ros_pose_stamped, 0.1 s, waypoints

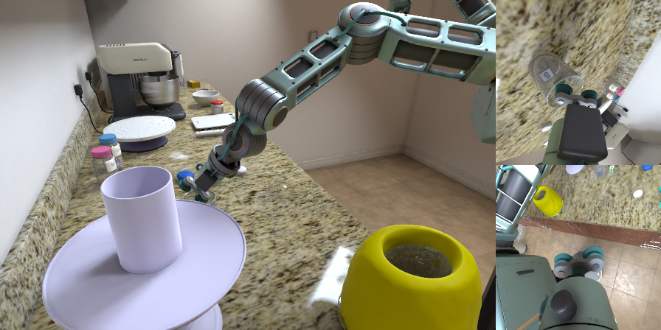R 379 -14 1335, 2 63 -77, 94 -28 -21, 40. L 706 512 1017, 66 13 -74, 73 13 67, 40. Camera 313 994 1384, 41 -80 -44, -89 -45 -2
right_pose: {position: {x: 0.3791, y: -0.0145, z: 1.3354}, orientation: {x: -0.776, y: -0.534, z: -0.198, w: 0.271}}
right_gripper: {position: 0.0400}
left_pose: {position: {x: 0.7062, y: 0.5119, z: 1.0166}, orientation: {x: 0.597, y: 0.718, z: 0.277, w: 0.228}}
left_gripper: {position: 0.0400}

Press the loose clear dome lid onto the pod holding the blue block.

right_pose: {position: {x: 0.3782, y: -0.0150, z: 1.3357}, orientation: {x: -0.776, y: -0.534, z: -0.199, w: 0.271}}
left_pose: {position: {x: 0.6864, y: 0.4724, z: 1.0568}, orientation: {x: 0.597, y: 0.718, z: 0.276, w: 0.228}}
